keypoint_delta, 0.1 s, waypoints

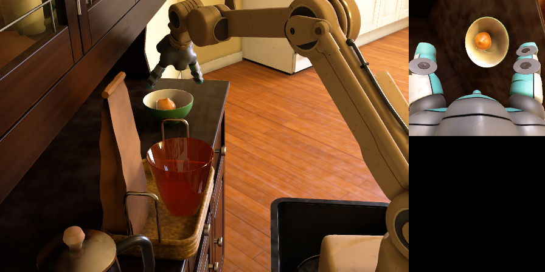R -98 509 1311, -24 82 52, 25 57 -78, 133, tips 0 -80 119, 70 40 120, -70 40 120. Camera 693, -1 48 88, 100 2 0

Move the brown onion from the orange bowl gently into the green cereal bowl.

done
